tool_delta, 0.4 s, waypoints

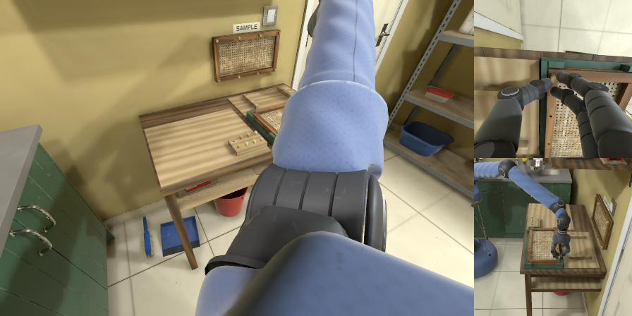R 410 490 1086, 3 100 -3, 45 -4 -89, 1, tips 0 -13 176, 15 15 179, -15 6 176. Base. Head -63 42. Camera 583, 0 67 74, 100 0 0

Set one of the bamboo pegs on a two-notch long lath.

R499500512500500500499t500505498i500489496m500500500 B500500500
